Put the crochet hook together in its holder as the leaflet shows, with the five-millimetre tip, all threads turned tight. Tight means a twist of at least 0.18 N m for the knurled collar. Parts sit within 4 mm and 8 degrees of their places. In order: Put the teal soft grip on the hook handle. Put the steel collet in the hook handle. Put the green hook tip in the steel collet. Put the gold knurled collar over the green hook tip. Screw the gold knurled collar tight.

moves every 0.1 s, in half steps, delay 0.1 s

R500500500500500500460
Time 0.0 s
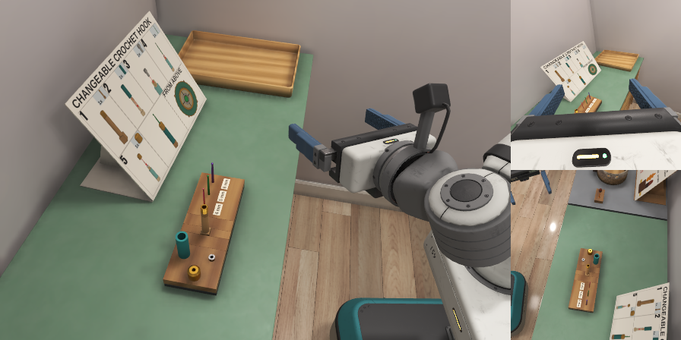C547 R530588355463530588593504537110e625544353

R484512503497496496500
R460530506492490491500
R440550508487482488500
R430568506485478485500
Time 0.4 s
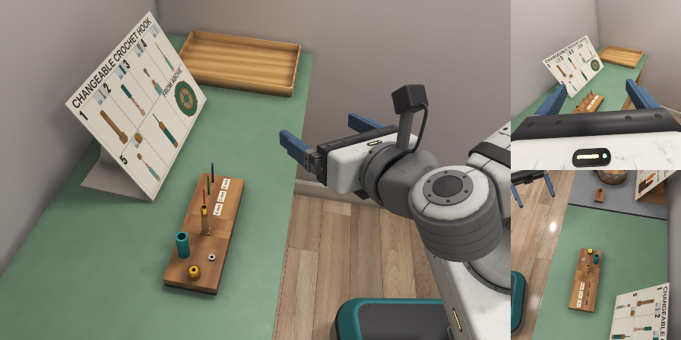C547 R524593356460535585591502542095e623544352

R430582506484476483500
R431588503482474483500
R435590503482474483500
R440592504482474483500
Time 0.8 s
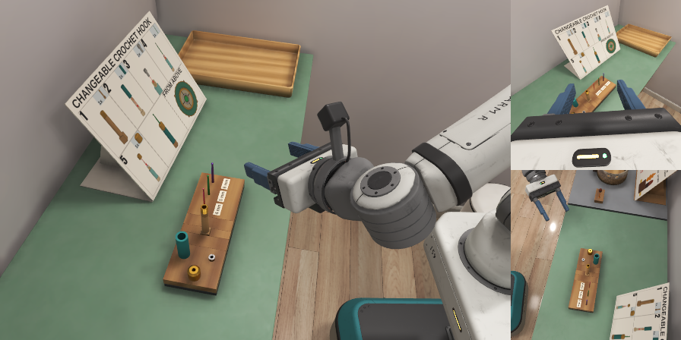C547 R507613357451552570581497559070e613546351

R442596504482474483500
R445596503482476483500
R447596502482476481500
R447596502482474481500
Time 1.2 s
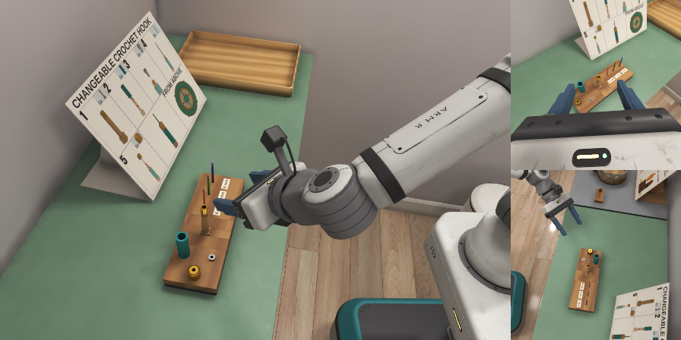C547 R497631357448565555570495571070e606548350

R448596504482474483500
R450596506482474483500
R454592505485476485500
R458582506485478487500
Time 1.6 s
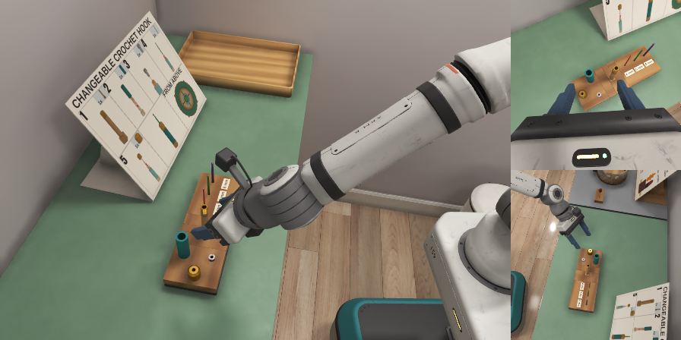C547 R484654359449579535553497585070e589555352

R469564506487482488500
R479542506492488491500
R490522502495494497500
hold
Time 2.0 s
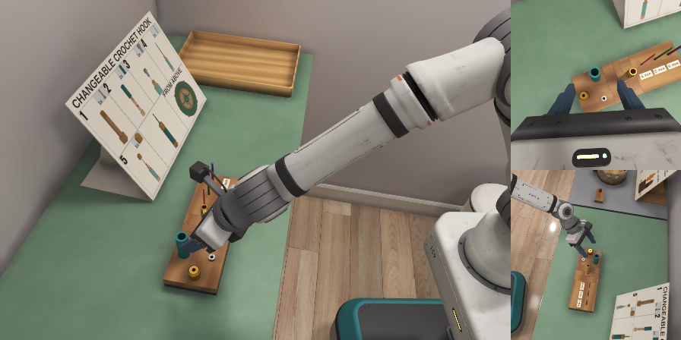C547 R479665359451584525545500589070e581560354

R500500500
hold
R500500500500500500474
R493510504
R484528509500498498500
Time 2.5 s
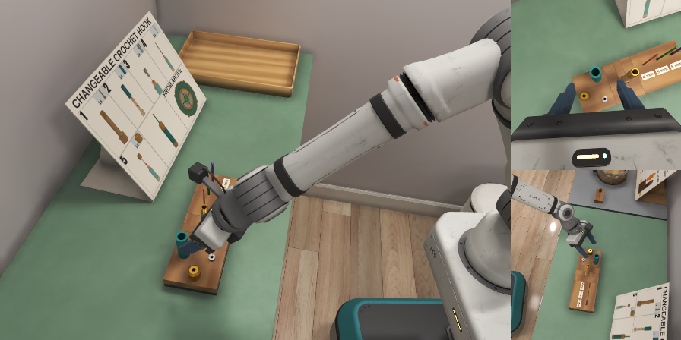C547 R479665359451584524545500590065e581560354

R474548515
R473560516500498498500
R474560513
R476556511500496500500
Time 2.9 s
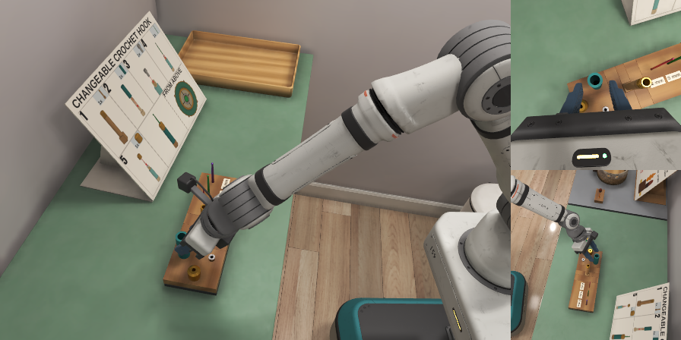C547 R472677363452585523543500590044e571568356

R481544508
R489530506
R493514504
hold
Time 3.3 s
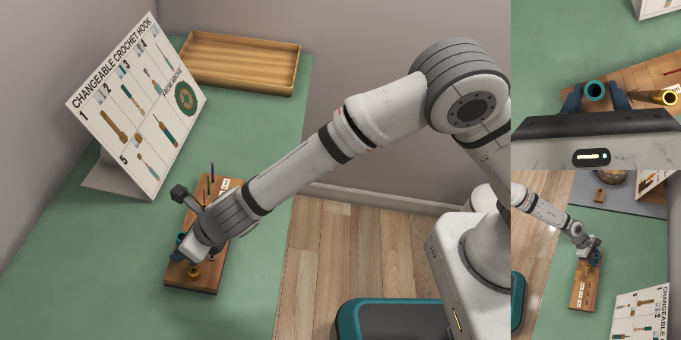C547 R469684364452585523542500591044e566572356

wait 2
R502500500
R502500500500500500460
R500500500500500500460
R500500500500500500460
hold
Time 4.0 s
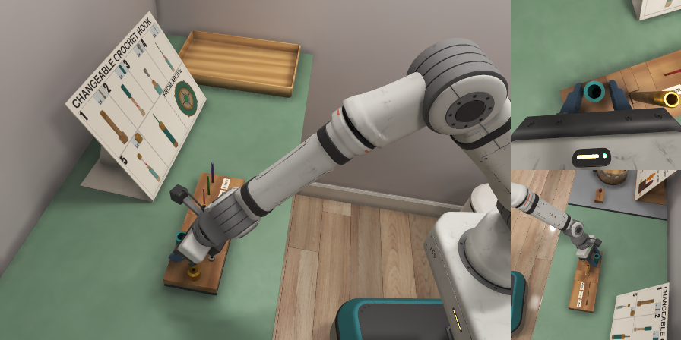C547 R469684364452585523542500591043e565573356

R500498500500500500466
R500498500
hold
hold
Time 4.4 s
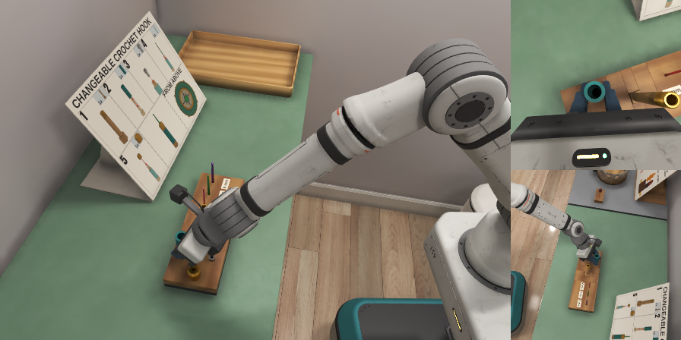C547 R469684364452585523542500591024e565573356

R500498500
R500492500
R500482500
R500470500
R500456502500500498500
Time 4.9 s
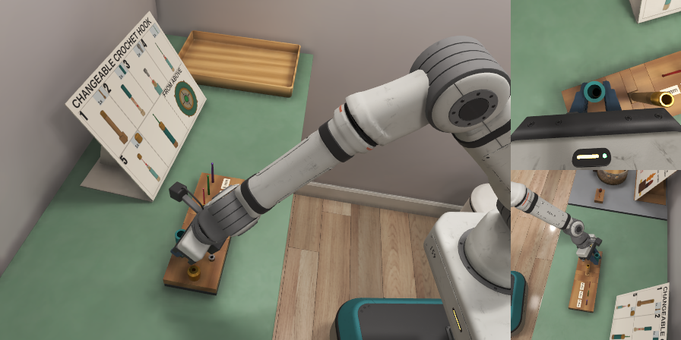C547 R469681364452585523542500591024e567571356

R505440503496500491500
R510430510493500483500
R517428525489500478500
R524436540487500476500
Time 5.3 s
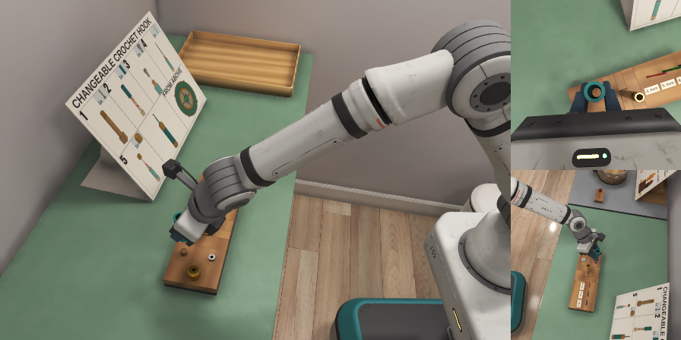C547 R471669366459589519542500591024e571567358

R531460551488498480500
R531486555493500483500
R523502544495500487500
R513506526496500493500
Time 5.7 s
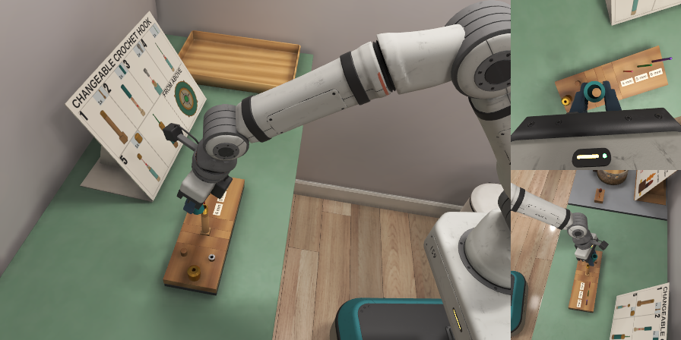C547 R477662376472595512542501591024e575564364

R506504511499500496500
hold
hold
hold
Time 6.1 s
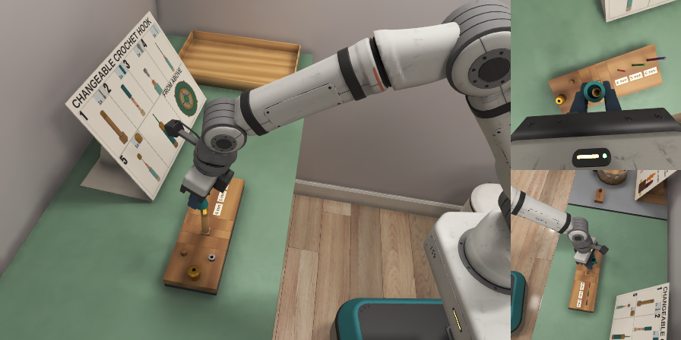C547 R478662379475596511541500591024e575564366

R502504502
R504508501
R502508502
hold
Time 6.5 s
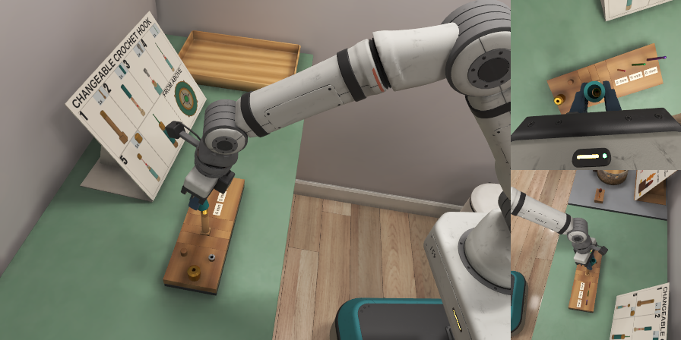C547 R478664379475596511541500591024e575565366

R504502499500500502500
R506500499501500504500
R505500497504500509500
R502500498507500515500
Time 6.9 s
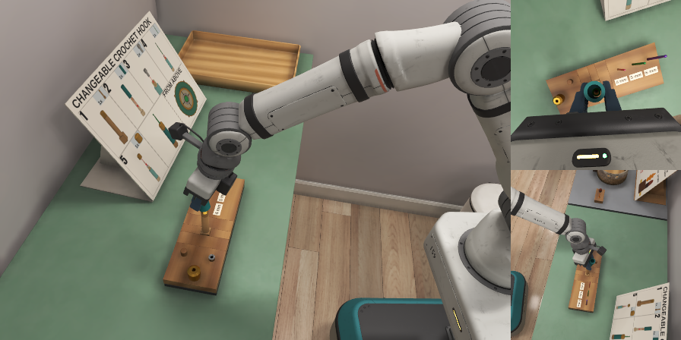C547 R479664379471595512541501591024e576563366

R502500500510500520500
R502500502513500524500
R502500500511500524500
R502502498508500521500
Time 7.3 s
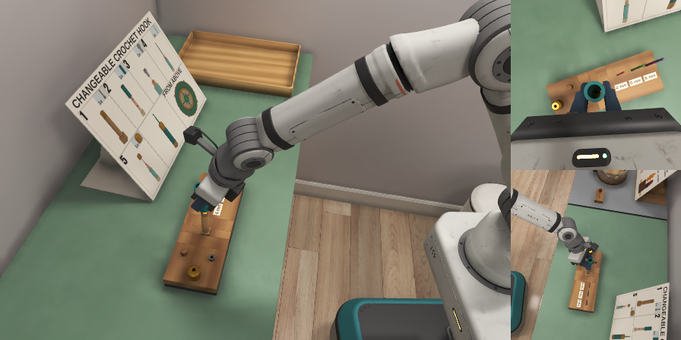C547 R479664379456588520542500591024e581560364

R500502498505500513500
hold
hold
hold
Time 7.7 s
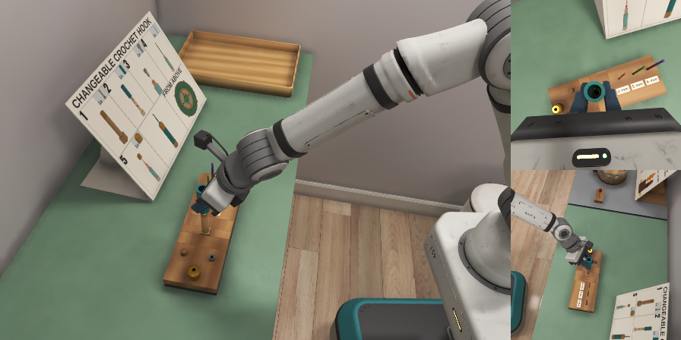C547 R479665379451584522542501591024e581559363

R502528502
R502556502
R500572500
R500572500
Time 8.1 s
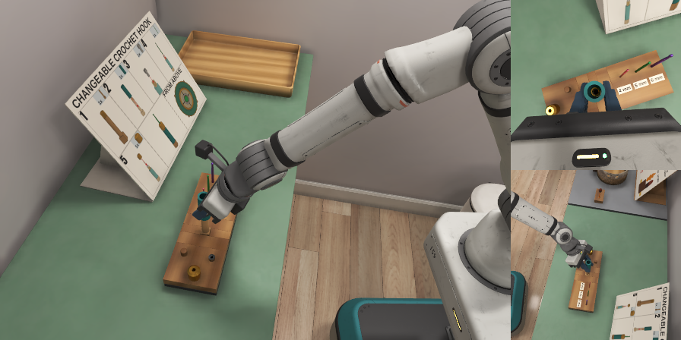C547 R479675379451584522542500591024e576563364

R502556500
R502536500
R502516500
hold
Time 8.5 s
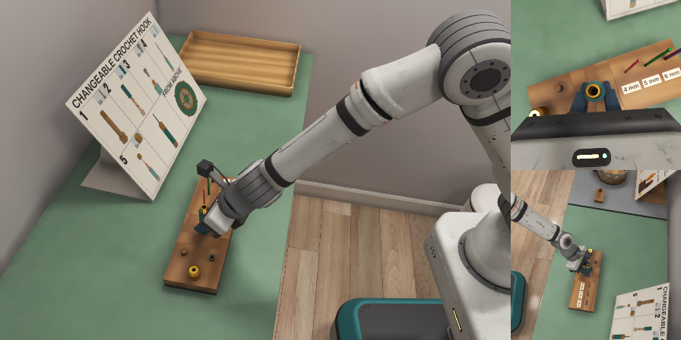C547 R480684379451584522542500591024e571567364

R500500500
hold
R500500500500500500512
hold
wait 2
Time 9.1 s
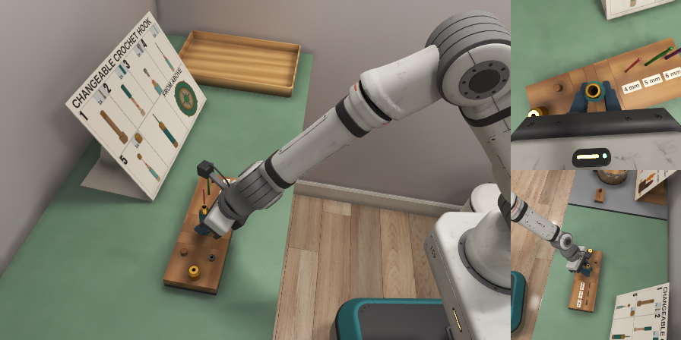C547 R480684379451584522542500591028e571567364

R504498499
R521492492
R538486478
R547478458500500498500
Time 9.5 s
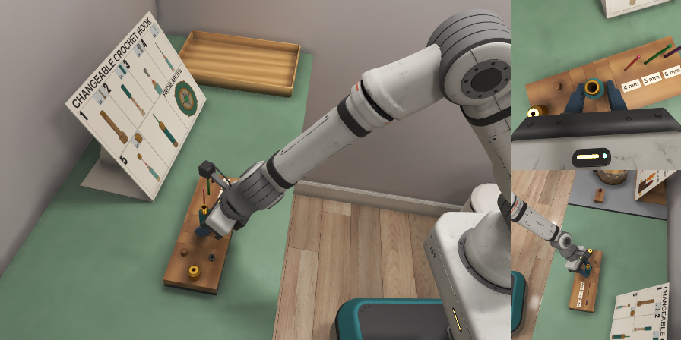C547 R483683378451584522542500591036e575564363

R539478439
R515492432501500496500
R489508435
R480524459
